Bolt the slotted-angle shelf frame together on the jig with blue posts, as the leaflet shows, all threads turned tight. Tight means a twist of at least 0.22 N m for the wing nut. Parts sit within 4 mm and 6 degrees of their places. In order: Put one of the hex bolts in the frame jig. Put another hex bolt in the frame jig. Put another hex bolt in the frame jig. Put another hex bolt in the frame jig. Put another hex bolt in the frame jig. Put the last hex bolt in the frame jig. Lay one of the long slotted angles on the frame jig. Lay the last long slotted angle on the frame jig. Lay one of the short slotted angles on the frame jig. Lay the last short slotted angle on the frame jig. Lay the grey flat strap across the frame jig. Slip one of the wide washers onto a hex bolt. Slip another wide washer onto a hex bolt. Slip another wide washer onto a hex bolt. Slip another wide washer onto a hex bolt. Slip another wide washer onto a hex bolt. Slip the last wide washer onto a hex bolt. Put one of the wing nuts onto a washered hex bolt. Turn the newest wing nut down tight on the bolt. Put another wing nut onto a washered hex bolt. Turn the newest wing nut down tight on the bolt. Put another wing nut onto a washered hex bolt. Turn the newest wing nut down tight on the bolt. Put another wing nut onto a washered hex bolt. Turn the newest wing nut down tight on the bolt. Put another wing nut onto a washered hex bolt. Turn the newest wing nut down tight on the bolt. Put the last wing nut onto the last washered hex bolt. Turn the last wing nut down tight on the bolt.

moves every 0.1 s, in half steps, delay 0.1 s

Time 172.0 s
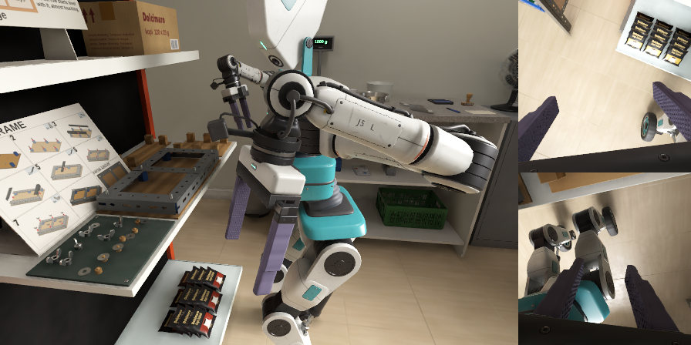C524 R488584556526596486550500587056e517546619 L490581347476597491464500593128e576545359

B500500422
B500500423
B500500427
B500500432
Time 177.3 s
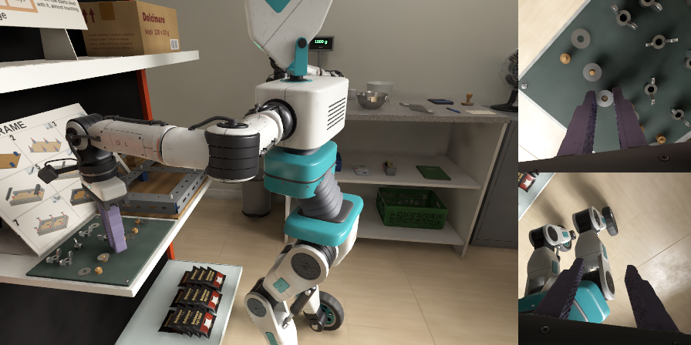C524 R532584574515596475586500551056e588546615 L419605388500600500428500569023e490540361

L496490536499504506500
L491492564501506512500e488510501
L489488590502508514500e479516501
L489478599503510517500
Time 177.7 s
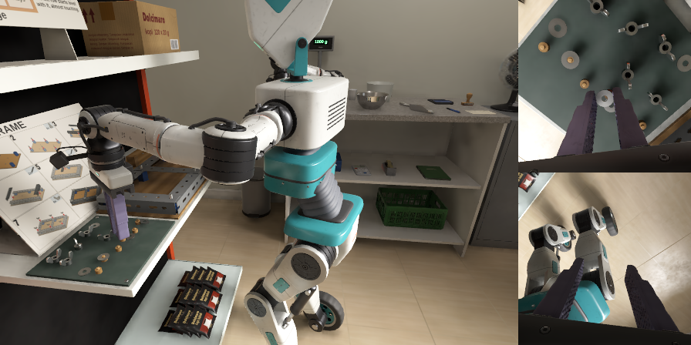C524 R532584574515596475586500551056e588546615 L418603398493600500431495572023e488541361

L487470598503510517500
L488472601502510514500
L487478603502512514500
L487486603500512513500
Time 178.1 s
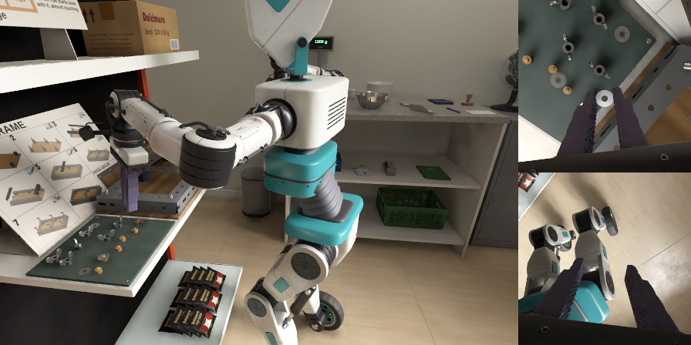C524 R532584574515596475586500551056e588545615 L415597420481598502437487577023e479543363

L487492603499510511500
L486500605500510504500
L486506605499510502500
L487510603497510501500
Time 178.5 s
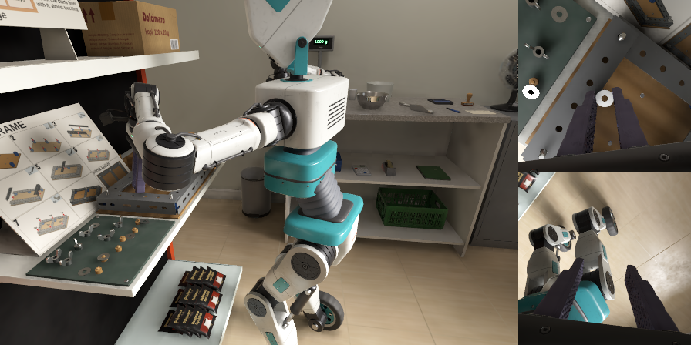C524 R532584574515596475586500551056e588545615 L412596443476597503445484582023e460548372

L486512600497510501500
L487504598500510500500
L489494599499510502500e434510588
L488490601499510502500
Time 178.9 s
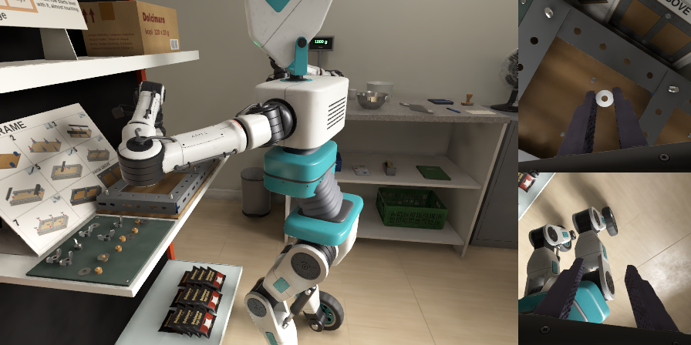C524 R532584574515596475586500551056e588545615 L410597465476597503451485586023e441554390

L487490603498512499500e449494600
L487496603497512496500e458484595
L487502603498510495500e466474597
L487504603498510490500e473476596
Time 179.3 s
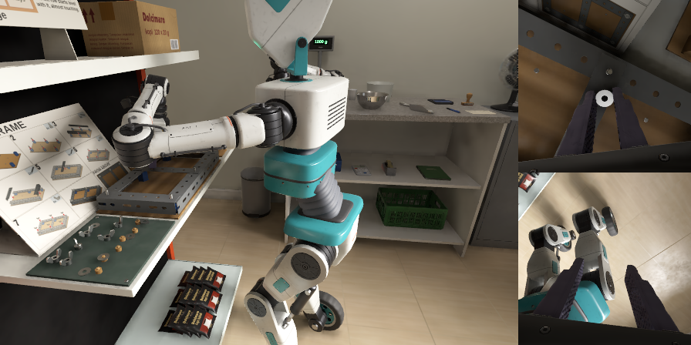C524 R532585574515596475586500551056e588545615 L407596487478598502458488590023e430553412

L487502603498510486500e480482604
L488498601498510486500e492486607
L486494600498512486500
L486490600499512484500
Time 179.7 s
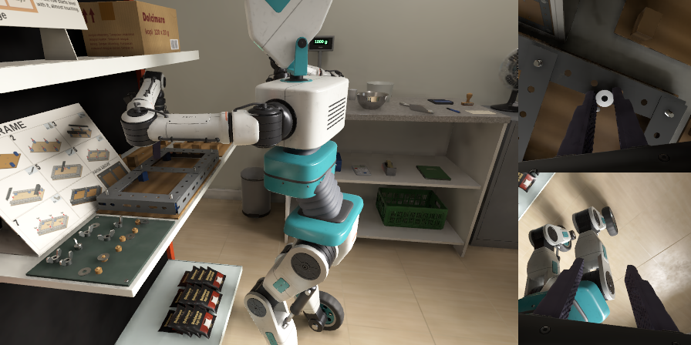C524 R532585574515596475586500551056e588545615 L404596510489599501463495593023e425549435

L489490595499510484500
L491494573500506491500
L492498547500504496500
L494500522
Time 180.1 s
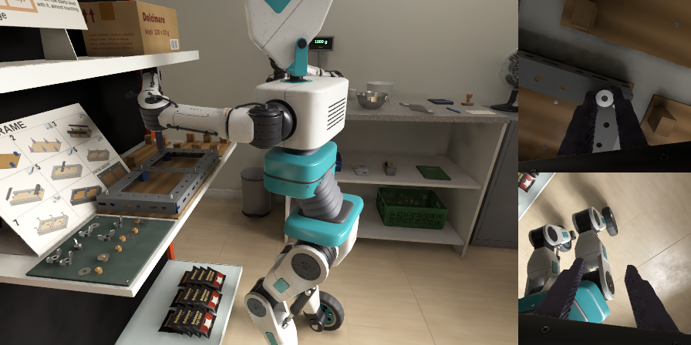C524 R532584575515596475586500551056e588546615 L402594528499600499469500595023e429545459

L497500505503502499500
hold
hold
L504500502
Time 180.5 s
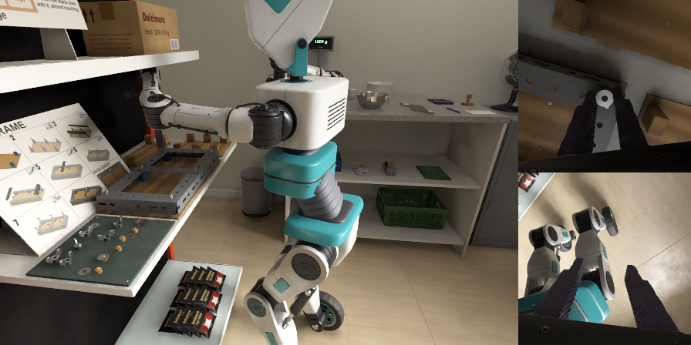C524 R532584574515596475586500551056e588546615 L402594529500600500470500595023e430545462

L507500504
L513502504
L517502506
L513502504
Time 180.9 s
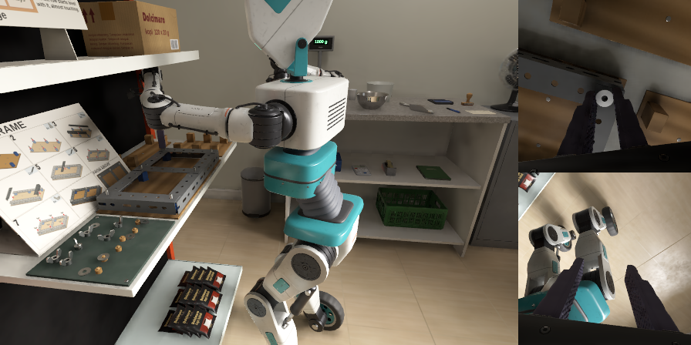C524 R532584574515596475586500551056e588546615 L404594530500600500470500595023e430545462

L508502502
hold
L500502500
hold
hold
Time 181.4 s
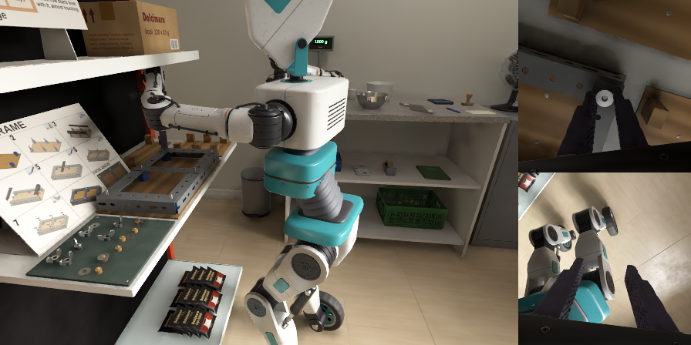C524 R532584574515596475586500551056e588546615 L405595530500600500470500595023e429546462

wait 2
L500504500
L500508500
L500510500
L500510500
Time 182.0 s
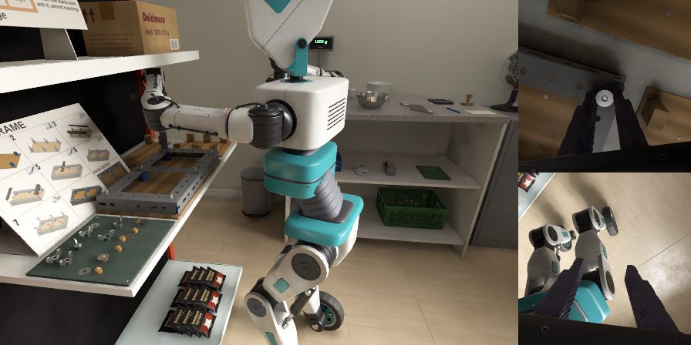C524 R532584574515596475586500551056e588546615 L405596531500600500470500595023e429546462

L500510500
L500510500
L500508500
L500508500
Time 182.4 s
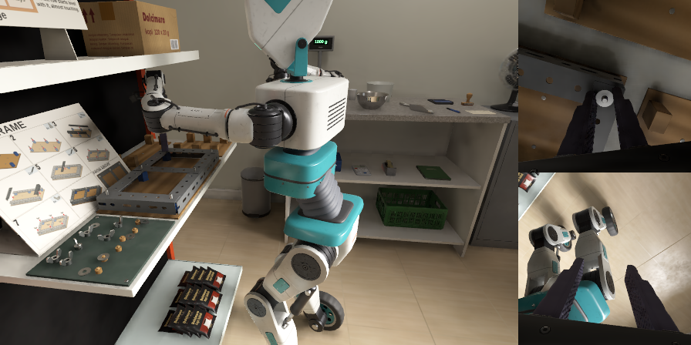C524 R532584574515596475586500551056e588546615 L405598531500600500470500595023e429547461

hold
L500500500
hold
hold
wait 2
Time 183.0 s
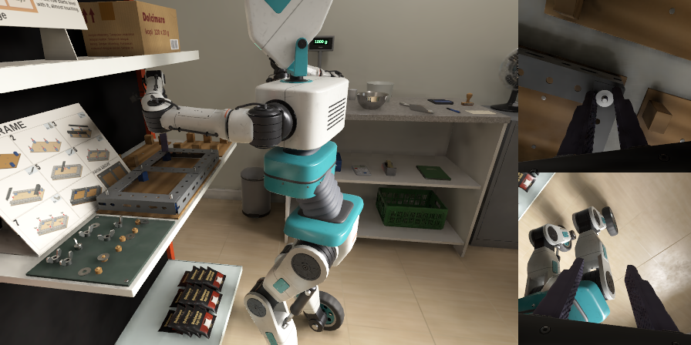C524 R532584574515596475586500550056e588546615 L406598531500600500470500595023e429548461

hold
L500500500500500500510
hold
hold
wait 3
